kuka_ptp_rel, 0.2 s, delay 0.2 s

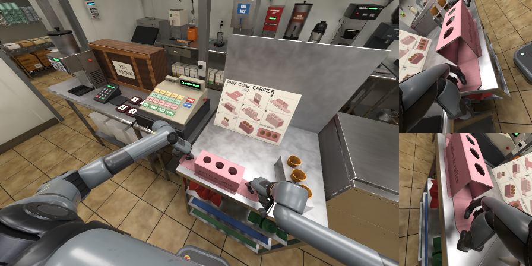R joints 20 67 -65 130 20 -56 41, 414 -154 901, -5 -19 -98, 80 58 -15, 16, tips 17 23 108, 26 69 109, 6 44 75, -13 40 67. L joints 17 50 -30 103 67 -67 -46, 521 235 893, 4 17 -98, -26 95 16, 21, tips 17 -21 108, 26 -73 110, 6 -44 75, -13 -41 67. Torso joints 773. Base. Camera 128 24 1530, 67 20 -72, 28 -96 0

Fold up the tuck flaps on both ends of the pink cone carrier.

R: PTP_REL {A1 -1.74, A2 3.19, A3 0.88, A4 -1.21, A5 2.63, A6 10.36, A7 -2.58}
R: GRIP(13.4)
R: SET_thumb({thumb_x 0.0, thumb_y 1.8, thumb_z 0.0})
R: SET_index({index_x -0.1, index_y -1.3, index_z 0.3})
L: PTP_REL {A1 -0.13, A2 0.09, A3 0.05, A4 0.23, A5 -0.05, A6 0.02, A7 0.09}
L: GRIP(21.8)
